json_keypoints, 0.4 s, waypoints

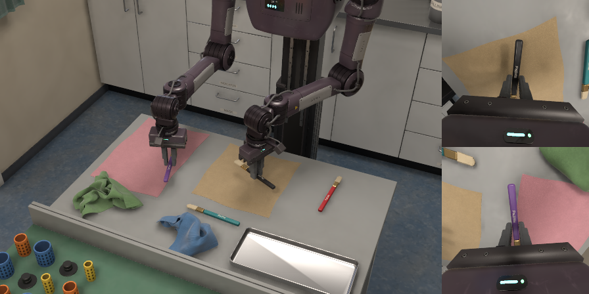R 493 -238 904, 0 0 -100, 31 -95 0, 15. L 425 30 892, 0 0 -100, 91 -42 0, 15. Base. Camera 1699 501 2069, -71 -33 -62, -41 91 -1
{"right": {"points": [493.3, -237.4, 1024.3, 487.9, -221.2, 904.2, 498.5, -254.4, 904.4]}, "left": {"points": [424.4, 29.9, 1012.5, 440.4, 22.9, 892.5, 408.8, 37.5, 892.5]}, "base": [0.0, 0.0, 0.000]}

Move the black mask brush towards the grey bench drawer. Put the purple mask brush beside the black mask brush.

{"right": {"points": [485.9, -245.3, 1026.3, 479.4, -231.4, 906.3, 492.0, -259.7, 906.3]}, "left": {"points": [437.4, 2.3, 1006.5, 452.3, 0.3, 886.4, 421.6, 5.5, 886.6]}, "base": [0.1, 0.1, 0.000]}
